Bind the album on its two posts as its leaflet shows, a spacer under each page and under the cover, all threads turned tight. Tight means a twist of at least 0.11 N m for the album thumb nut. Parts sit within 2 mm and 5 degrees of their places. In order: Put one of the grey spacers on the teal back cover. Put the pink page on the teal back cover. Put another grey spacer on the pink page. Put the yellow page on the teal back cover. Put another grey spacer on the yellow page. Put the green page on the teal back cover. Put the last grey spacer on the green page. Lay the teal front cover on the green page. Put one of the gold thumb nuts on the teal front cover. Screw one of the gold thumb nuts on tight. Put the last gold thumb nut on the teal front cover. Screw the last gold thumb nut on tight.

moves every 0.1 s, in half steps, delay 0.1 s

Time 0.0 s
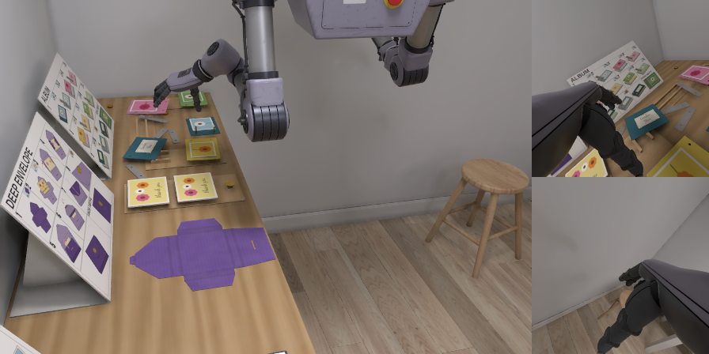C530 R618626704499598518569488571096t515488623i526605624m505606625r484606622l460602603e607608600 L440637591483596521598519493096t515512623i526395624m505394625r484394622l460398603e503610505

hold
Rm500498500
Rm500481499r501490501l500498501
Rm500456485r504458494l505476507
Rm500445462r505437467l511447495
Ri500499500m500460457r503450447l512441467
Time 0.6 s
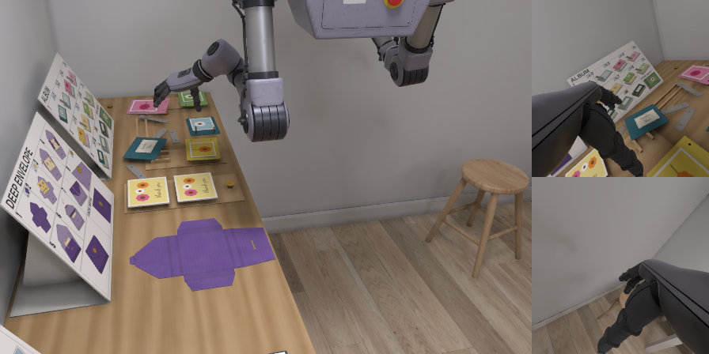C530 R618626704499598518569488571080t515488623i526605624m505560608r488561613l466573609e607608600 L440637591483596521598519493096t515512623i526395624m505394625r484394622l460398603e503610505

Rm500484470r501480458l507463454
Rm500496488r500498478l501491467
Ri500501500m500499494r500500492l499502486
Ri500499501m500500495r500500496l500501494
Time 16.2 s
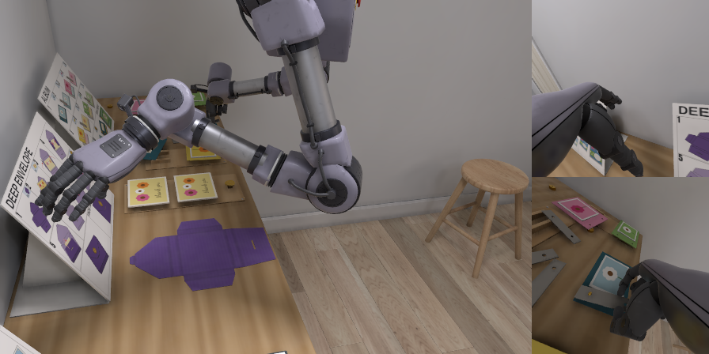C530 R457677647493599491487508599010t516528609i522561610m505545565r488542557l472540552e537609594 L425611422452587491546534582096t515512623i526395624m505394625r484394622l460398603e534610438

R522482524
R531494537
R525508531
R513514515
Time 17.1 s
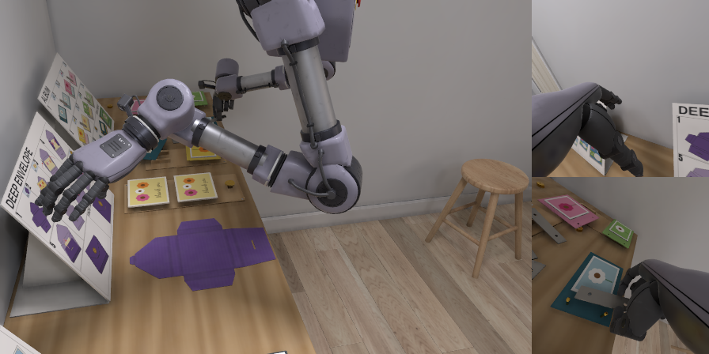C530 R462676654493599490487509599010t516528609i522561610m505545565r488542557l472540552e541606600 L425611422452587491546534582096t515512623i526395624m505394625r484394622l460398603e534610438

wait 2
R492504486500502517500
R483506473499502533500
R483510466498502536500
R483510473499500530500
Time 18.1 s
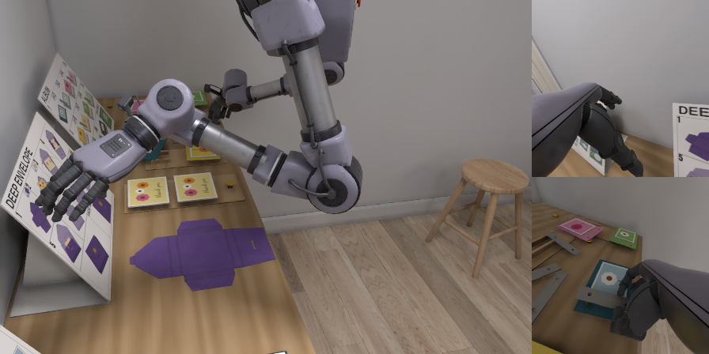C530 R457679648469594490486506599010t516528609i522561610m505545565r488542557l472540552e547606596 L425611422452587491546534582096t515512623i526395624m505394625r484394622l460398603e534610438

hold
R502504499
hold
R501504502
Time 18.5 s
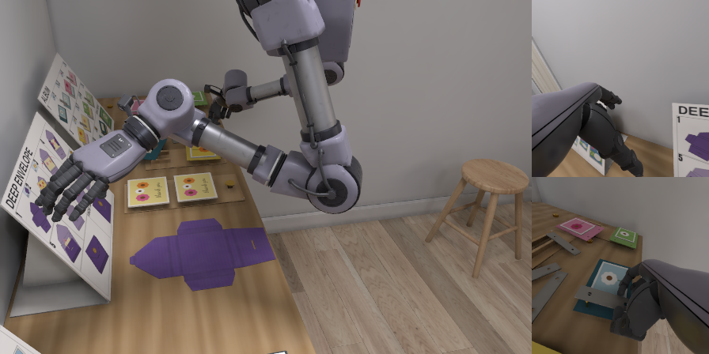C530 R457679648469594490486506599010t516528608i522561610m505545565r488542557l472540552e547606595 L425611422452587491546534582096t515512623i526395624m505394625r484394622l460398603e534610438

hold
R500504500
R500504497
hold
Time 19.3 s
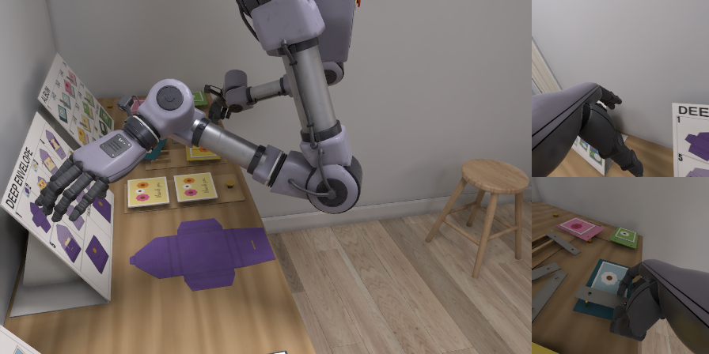C530 R457679648469594490486506599010t516528608i522562610m505545565r488542557l472540552e547606596 L425611422452587491546534582096t515512623i526395624m505394625r484394622l460398603e534610438

hold
R502508499
hold
hold
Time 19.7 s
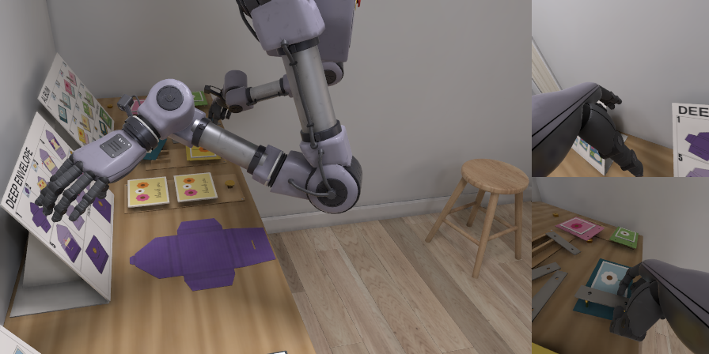C530 R457680648469594490486506599010t516529607i522562610m505545565r488542557l472540552e546607595 L425611422452587491546534582096t515512623i526395624m505394625r484394622l460398603e534610438

Rt500504500i500494497
R502504499
hold
R500504497
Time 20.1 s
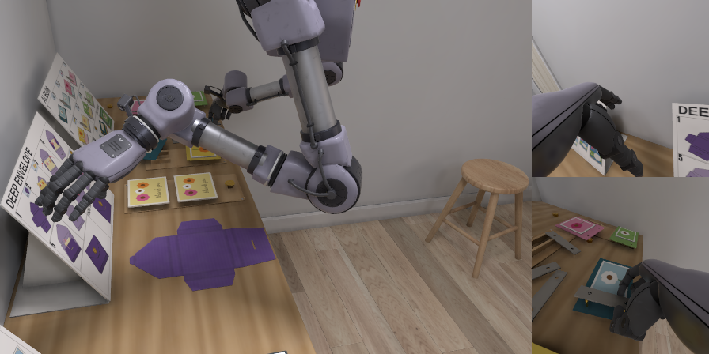C530 R457680648469594490486506599009t516529607i522562610m505545565r488542557l472540552e546607595 L425611422452587491546534582096t515512623i526395624m505394625r484394622l460398603e534610438

hold
R503504498
R504506499
R503506500
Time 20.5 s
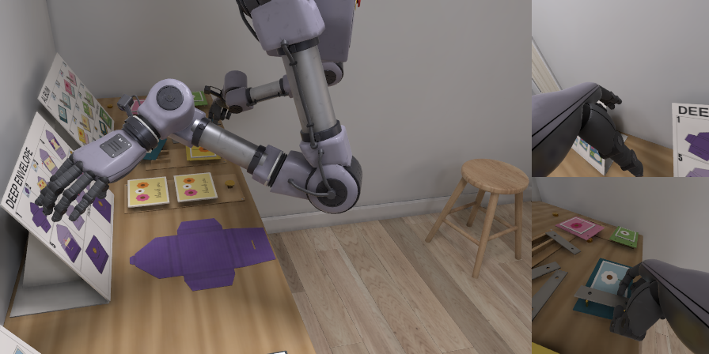C530 R457680648468594490486506599009t516529607i522562610m505545565r488542557l472540552e546607595 L425611422452587491546534582096t515512623i526395624m505394625r484394622l460398603e534610438

R500506500
hold
hold
R502504499
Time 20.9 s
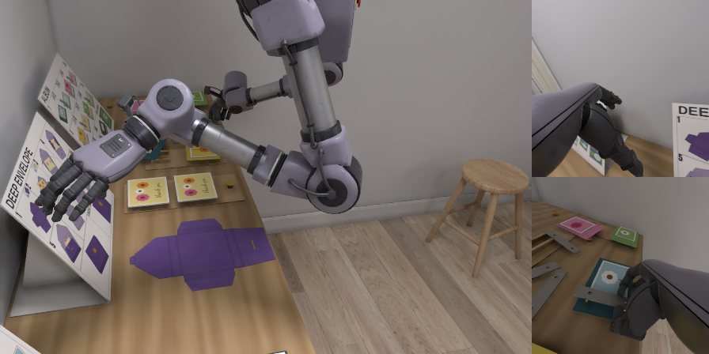C530 R457680648469594490486506599009t516529608i522562610m505545565r488542557l472540552e546607595 L425611422452587491546534582096t515512623i526395624m505394625r484394622l460398603e534610438

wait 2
R502498499
R502492499
R502488499
R500484500
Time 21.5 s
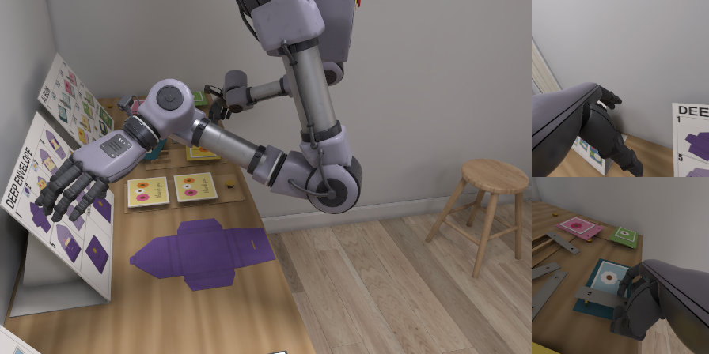C530 R457679648469594490486506599009t516529608i522561610m505545565r488542557l472540552e547606596 L425611422452587491546534582096t515512623i526395624m505394625r484394622l460398603e534610438

R502476503
R507474510
R520480525
R529492538
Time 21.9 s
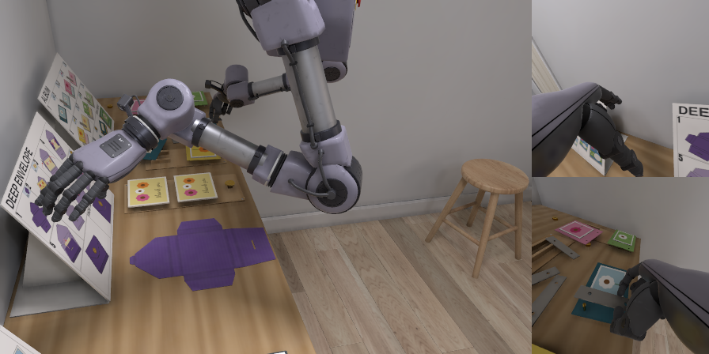C530 R459675650469594490486506599009t516528609i522561610m505545565r488542557l472540552e550604599 L425611422452587491546534582096t515512623i526395624m505394625r484394622l460398603e534610438

R526506533
R512514516
R502512503
R503506500
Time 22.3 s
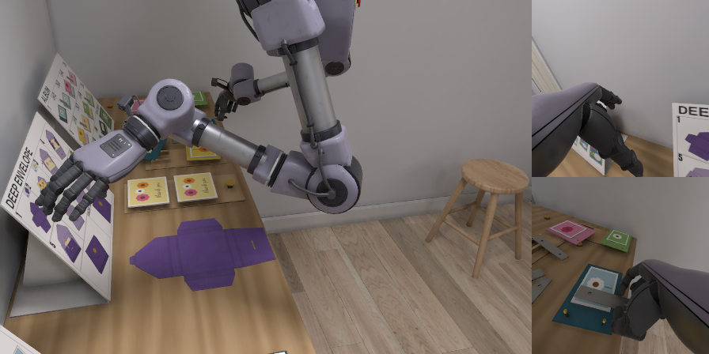C530 R462676654469594490486506599009t516528609i522561610m505545565r488542557l472540552e551602602 L425611422452587491546534582096t515512623i526395624m505394625r484394622l460398603e534610438

hold
hold
hold
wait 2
R488502479507500500500
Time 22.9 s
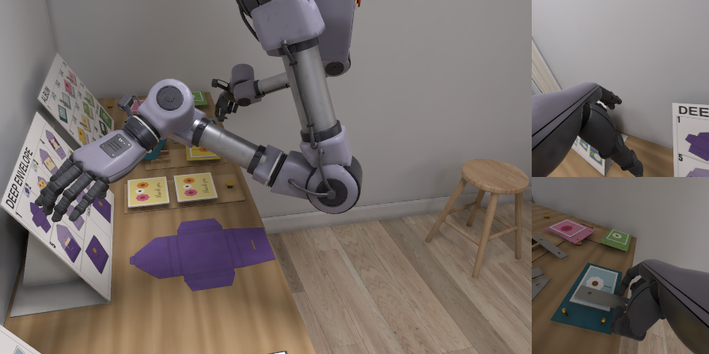C530 R463677654469594490486506599009t516528609i522561610m505545565r488542557l472540552e551602602 L425611422452587491546534582096t515512623i526395624m505394625r484394622l460398603e534610438

R477506460516500498500
R471510452518500497500
R476508463513500498500
R486506480507500500500
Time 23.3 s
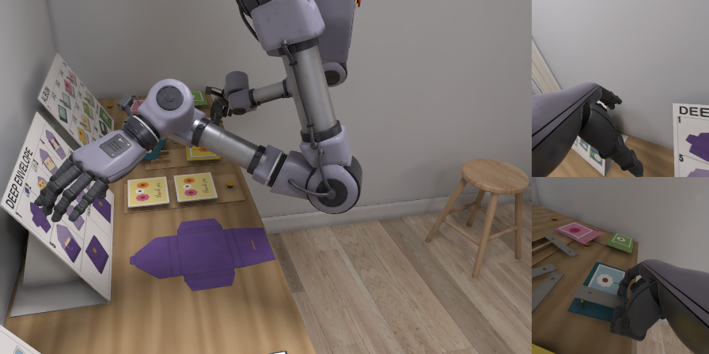C530 R458678647470595500486496599009t515528609i522561610m505545565r488542557l472540552e548608592 L425611422452587490546534582096t515512623i526395624m505394625r484394622l460398603e534610438

R497506492
R500506500
R500506500
R499504498
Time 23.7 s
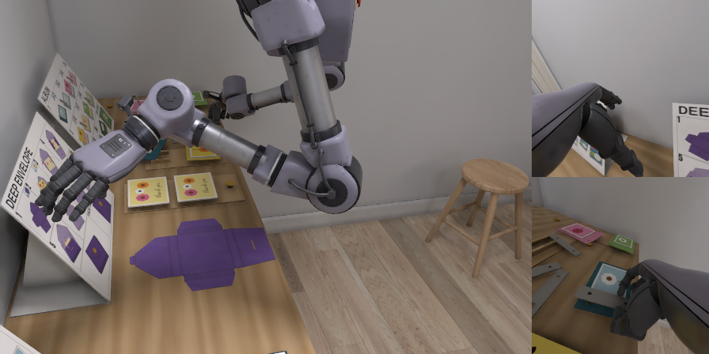C530 R457679646470595501486495599009t515528609i522561610m505545565r488542557l472540552e547609590 L425611422452587491546534582096t515512623i526395624m505394625r484394622l460398603e534610438

R502502499
R504502502
R502502503
R498502501
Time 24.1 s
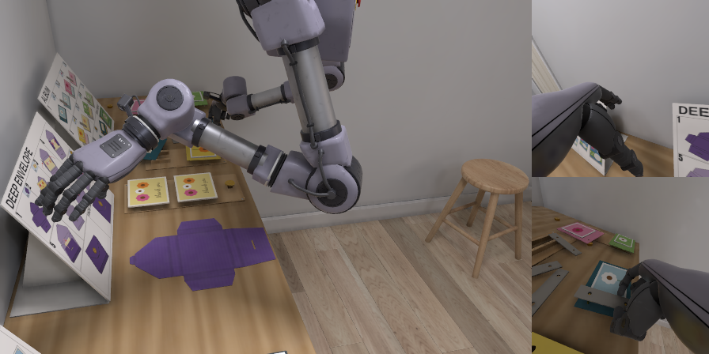C530 R458680646470595501486495599010t515528609i522561610m505545565r488542557l472540552e547608590 L425611422452587491546534582096t515512623i526395624m505394625r484394622l460398603e534610438

R496500498
hold
R502500499
R503502500
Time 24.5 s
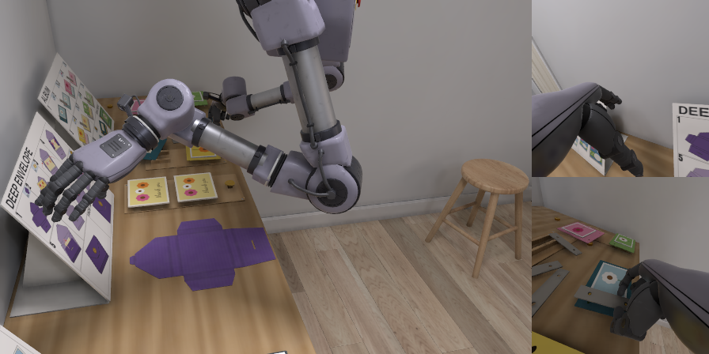C530 R457680646470595501486495599010t515528609i522561610m505545565r488542557l472540552e547609590 L425611422452587491546534582096t515512623i526395624m505394625r484394622l460398603e534610438

R502502503
R500504503
R498504501
R499504498
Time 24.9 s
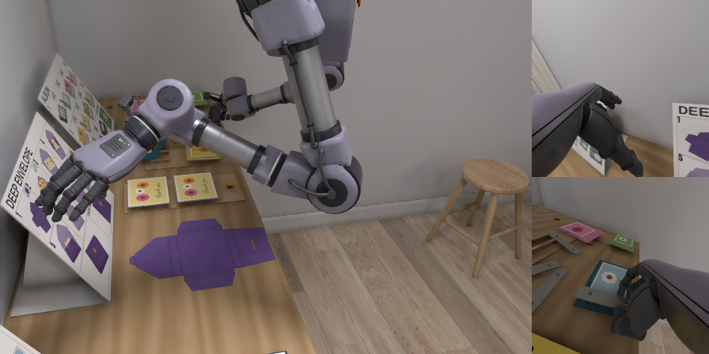C530 R458680646470595501486495599010t515528609i522561610m505545565r488542557l472540552e546609590 L425611422452587491546534582096t515512623i526395624m505394625r484394622l460398603e534610438

hold
hold
hold
R500508500
R500516500
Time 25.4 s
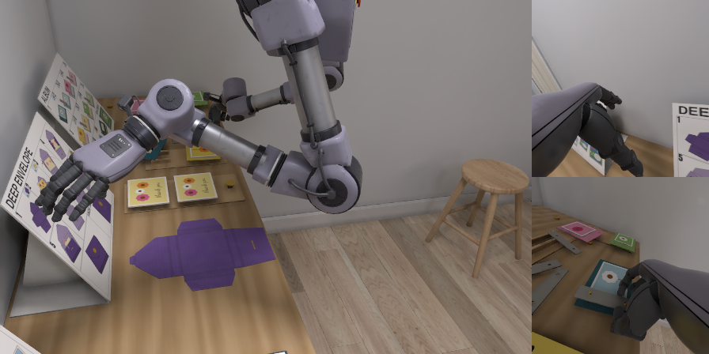C530 R458681646470595501486495599010t515528609i522561610m505545565r488542557l472540552e546609590 L425611422452587491546534582096t515512623i526395624m505394625r484394622l460398603e534610438

R499520498
R499518498
R500514500
R501510502
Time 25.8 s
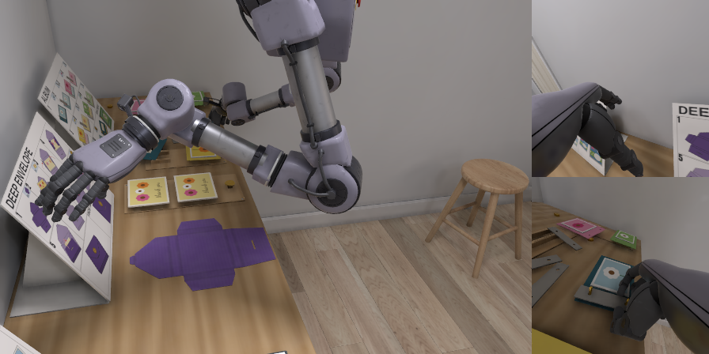C530 R457685646470595501486495599010t515528609i522561610m505545565r488542557l472540552e544610589 L425611422452587491546534582096t515512623i526395624m505394625r484394622l460398603e534610438

hold
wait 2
Rt500502499i500497498
Rt500501500i500499500
Rt500499500i500501500
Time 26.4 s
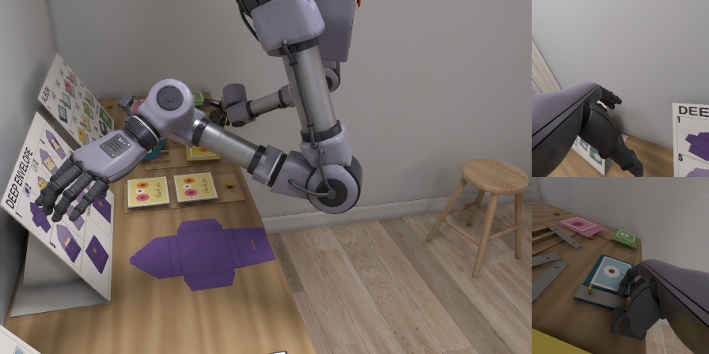C530 R457685646470595501486495599010t515528609i522561610m505545565r488542557l472540552e544610589 L425611422452587491546534582096t515512623i526395624m505394625r484394622l460398603e534610438

hold
Rt500498500i500502500
hold
Rt500495500i500506500m500500501r500500501l500500501
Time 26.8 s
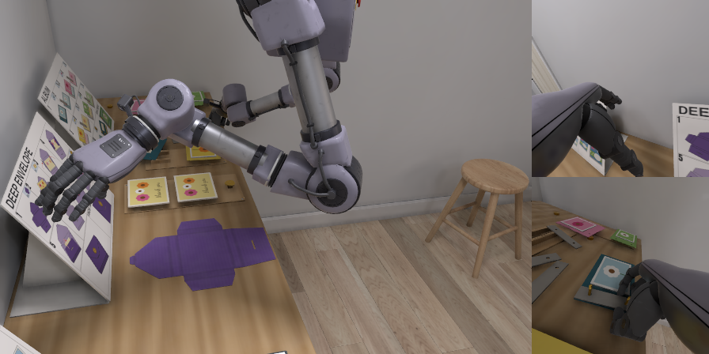C530 R457685646470595501486495599012t515527609i522563610m505545565r488542557l472540552e544610589 L425611422452587491546534582096t515512623i526395624m505394625r484394622l460398603e534610438

Rt500496500i500506500m500499505r500499505l500499504
Rt500498500m500499507r500498506l500499504
Rm500499507r500498506l500499504
R500496500r500499504l500499504
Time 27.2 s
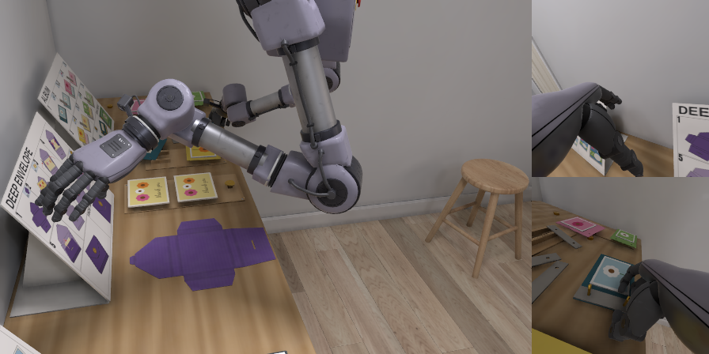C530 R458685646470595501486495599018t515523609i523569610m505544571r489540562l473539556e544610589 L425611422452587491546534582096t515512623i526395624m505394625r484394622l460398603e534610438

R500488500r500500503
R500470500m500500501
R500448500m500500501
R500432500
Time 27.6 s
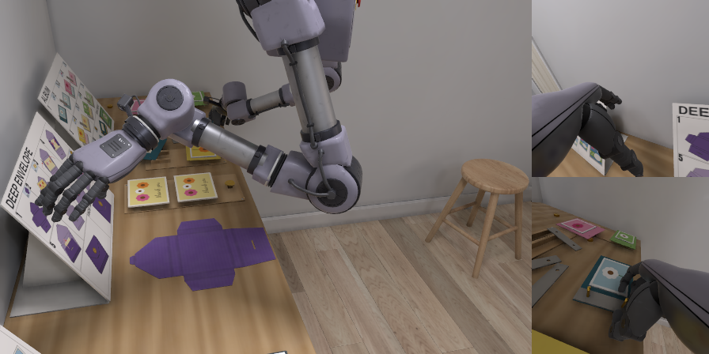C530 R458681646470595501486495599018t515523609i523569610m505543574r489540566l473538559e547609590 L425611422452587491546534582096t515512623i526395624m505394625r484394622l460398603e534610438

R500432500
R500450500
R500476500
hold
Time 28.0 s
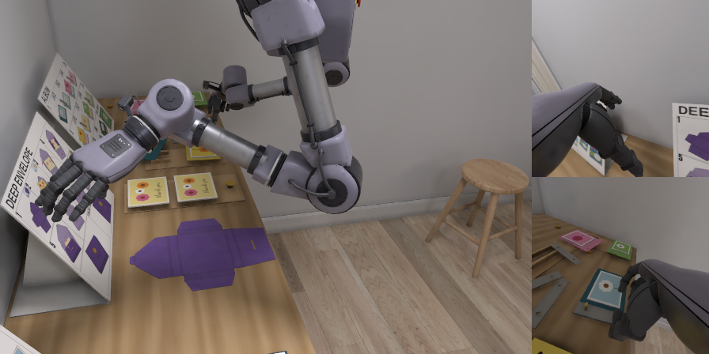C530 R458669646470595501486495599018t515523609i523569610m505543574r489540566l473538559e551606594 L425611422452587491546534582096t515512623i526395624m505394625r484394622l460398603e534610438

Rt500501500
hold
Rt500499501i500503501m500500501
Rt500488510i501517505m500505512r500500506l500500501
Rt499469514i503534505m500529535r500509528l501499515
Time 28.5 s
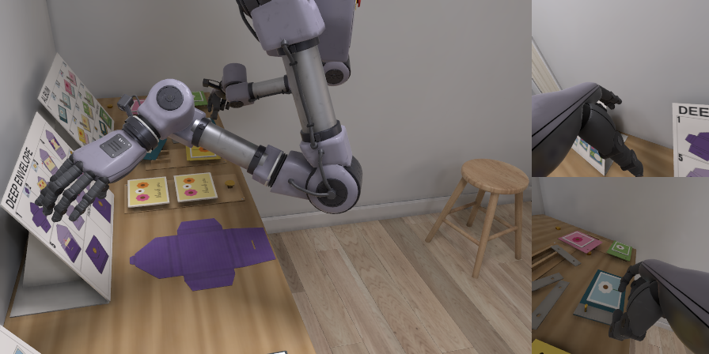C530 R458669646470595501486495599024t515521612i523575612m505544578r489540567l473538560e551606594 L425611422452587491546534582096t515512623i526395624m505394625r484394622l460398603e534610438

Rt500452504i505551496m500567536r497547546l496522541
Rt501454490i504544489m500582515r493585530l487565537
Rt501470485i503526489r493574508l482585504
Ri501510494r496541491l486563480
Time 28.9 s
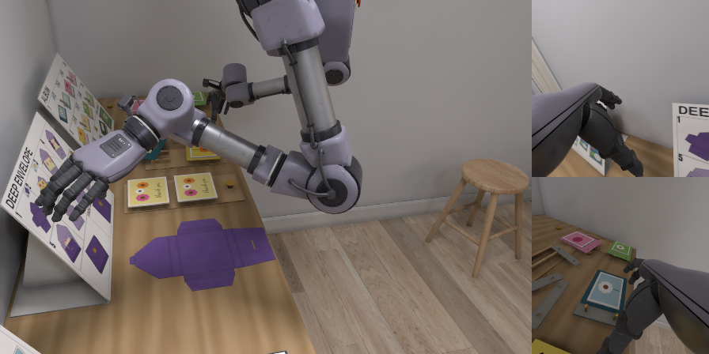C530 R458669646470595501486495599096t516470614i529629606m505626610r483616611l461599603e551606594 L425611422452587491546534582096t515512623i526395624m505394625r484394622l460398603e534610438

Rm500508495r498516492
Rt500497497r499509494l499506492
R500500500502500499500t500500499i500499501m500499501r500502500l500498503
R500500500512492499500t500504502i499495504m500494505r501495505l501494507
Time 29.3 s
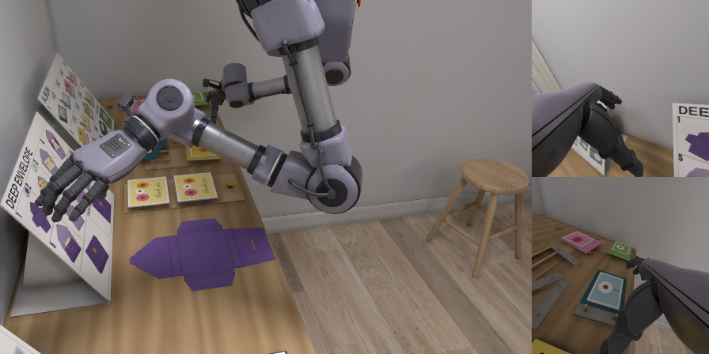C530 R458669646470595501486494599096t515463607i529632605m505633605r481631603l455623584e551606594 L425611422452587491546534582096t515512623i526395624m505394625r484394622l460398603e534610438

R499500498522482497500t500507506i499492507m500491508r501490509l502492508
R498500497533466494500t500510509i499490509m500490509r501489509l502491509
R495496496540454491500t500511508i499490509m500489509r501489508l502492507
R498498497541444488500t500505504i499490508m500495504r500495504l501497503
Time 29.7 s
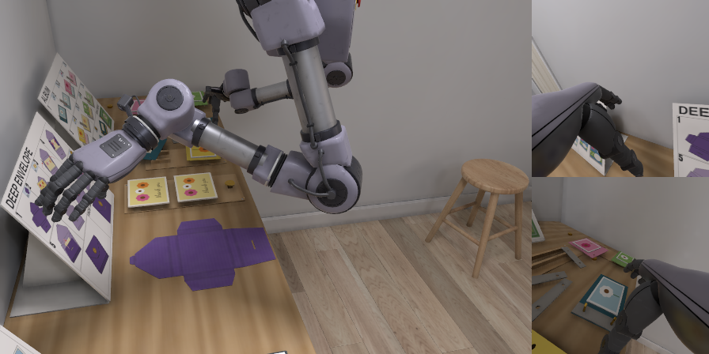C530 R457669646472595515465475590096t515473616i528621615m505621616r483619614l458613595e553606592 L425611422452587491546534582096t515512623i526395624m505394625r484394622l460398603e534610438

R498498497536440485500t500502501i499495503m500495503r500497502l501498502
R497498500524450485500i500496502m500497502r500499501
R497498502515466490500t500501499
R498498501507482495500t500503500
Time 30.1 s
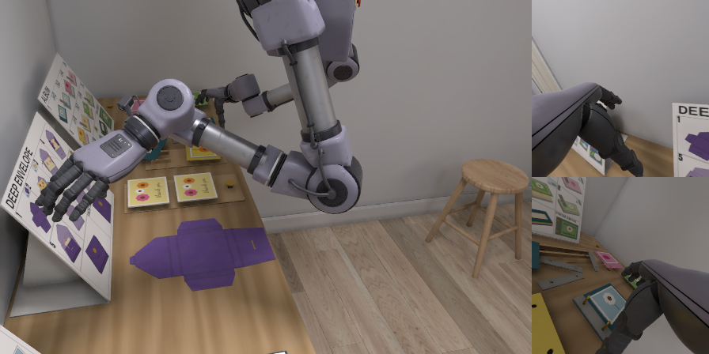C530 R456668646474593524435464567096t515476617i527615619m505616620r483616616l458611597e557602596 L425611422452587491546534582096t515512623i526395624m505394625r484394622l460398603e534610438

Rt499504502i500498501m500498501
R500500500t500501500i500500501m500499500
Ri500501500
Rm500501500
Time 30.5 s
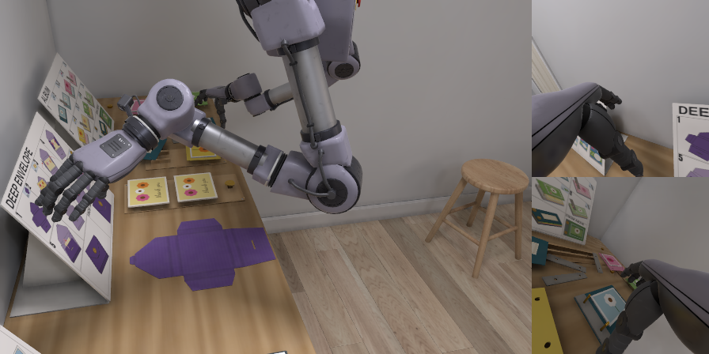C530 R456668646474593524433464565096t515479618i527614620m505615620r483616616l458611597e557602597 L425611422452587491546534582096t515512623i526395624m505394625r484394622l460398603e534610438

B499496503
B497489508
B495480515
B493471523
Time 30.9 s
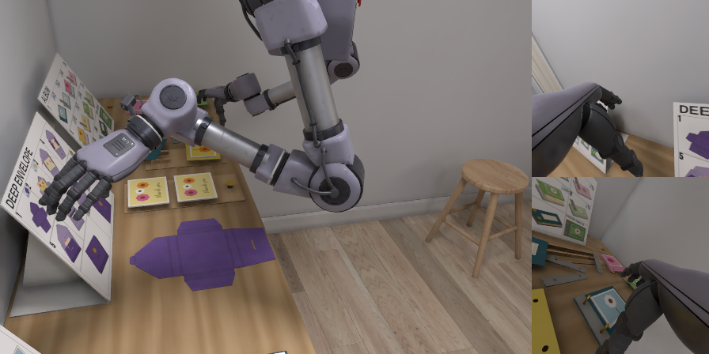C530 R455668647474593524432464564096t515479618i527615619m505616620r483616616l458611597e557602599 L427611423452587490545534583096t515512623i526395624m505394625r484394622l460398603e535610440

B492462529
B490454535
B489448540
B488441546
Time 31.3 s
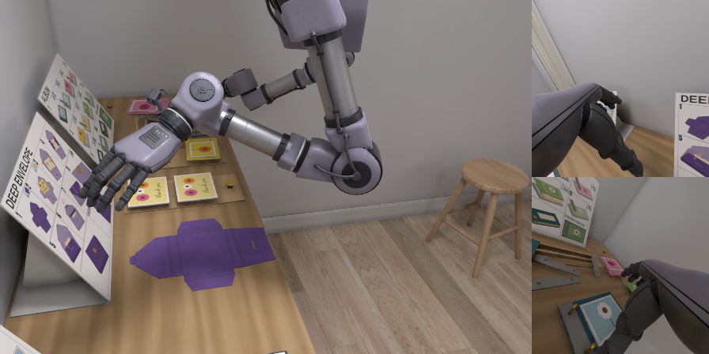C530 R449668658471593521426464557096t515479618i527615619m505616620r483616616l458611597e554602621 L443611431454587485536534587096t515512623i526395624m505394625r484394622l460398603e550610460

B487436550
B486433552
R500500500500500500500 B486429555
B486426557
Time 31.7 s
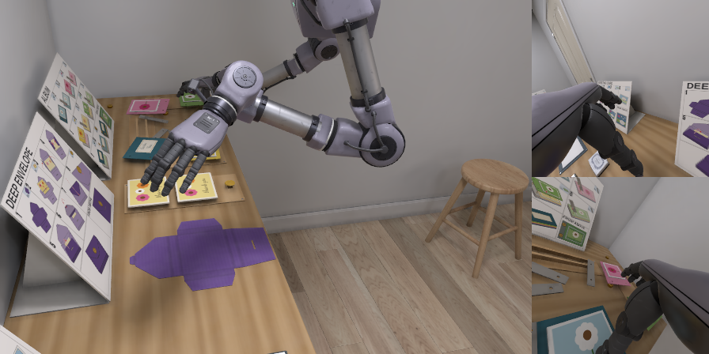C530 R437669671469593517418464545096t515479618i527615619m505616620r483616616l458611597e547602650 L465611446456587479523534591096t515512623i526395624m505394625r484394622l460398603e566610490

R500498503 B486426557
B486428555
B486429555
B486432553
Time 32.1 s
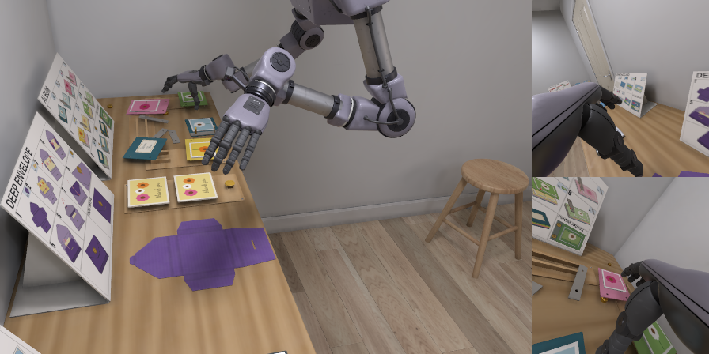C530 R422668684466593512412464532096t515479618i527615619m505616620r483616616l458611597e534602680 L485611467460587472508534594096t515512623i526395624m505394625r484394622l460398603e578610526

B487437549
B488441546
B489449540
B490455535
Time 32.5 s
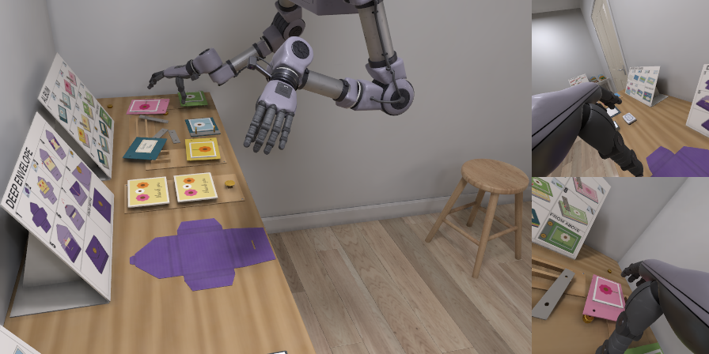C530 R408668692465593507409464520096t516479618i527615619m505616620r483616616l458611597e520602703 L499611485464587467495534594096t515512623i526395624m505394625r484394622l460398603e584610556

B491462529
B493470523
B495479516
B498488509
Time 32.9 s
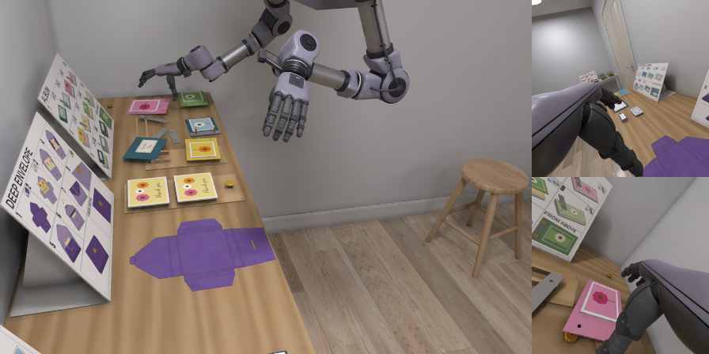C530 R400668696465593505408464513096t516479618i527615619m505616620r483616616l458611597e511602715 L506611496467587465489534593096t515512623i526395624m505394625r484394622l460398603e585610573

hold
hold
hold
hold
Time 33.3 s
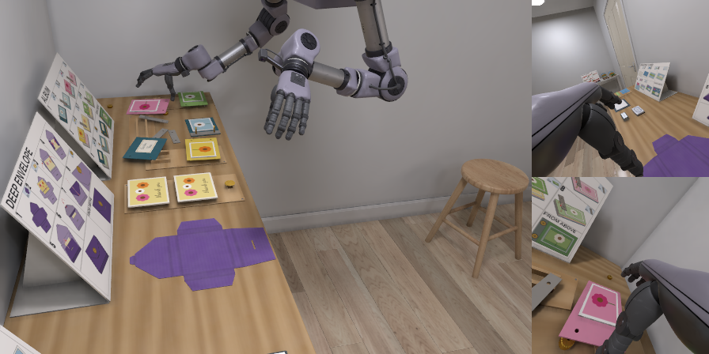C530 R400668696465593505407464513096t516479618i527615619m505616620r483616616l458611597e510602716 L506611496467587464488534593096t515512623i526395624m505394625r484394622l460398603e585610574

hold
hold
R499500498506488498500
R499500498515472497500
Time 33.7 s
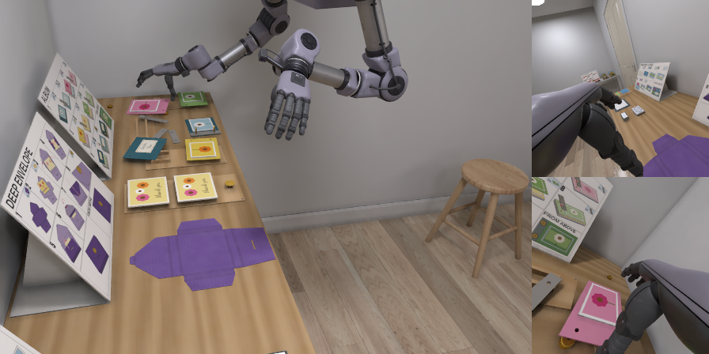C530 R400668696465593505407464510096t516479618i527615619m505616620r483616616l458611597e510602716 L506611496467587464488534593096t515512623i526395624m505394625r484394622l460398603e585610574

R496500498523454494500
R496502498527444493500
R496502498525446494500
R497502500521454495500
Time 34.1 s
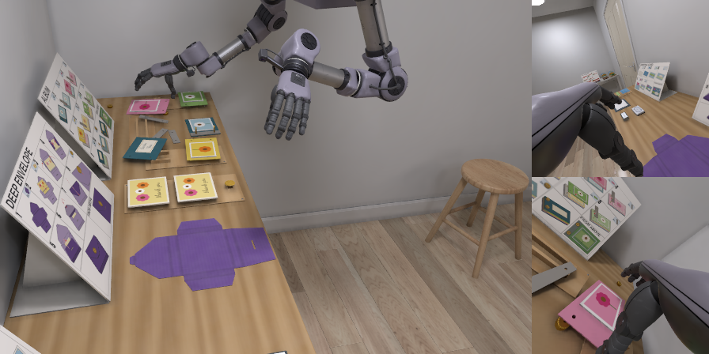C530 R399669696466594509409470471096t515479618i527615619m505616620r483616616l458611597e507599721 L506611497467587464488534593096t515512623i526395624m505394625r484394622l460398603e585610574

R496500498518458495500
R496500498518456495500
R496502498520456493500
R496504498519454492500
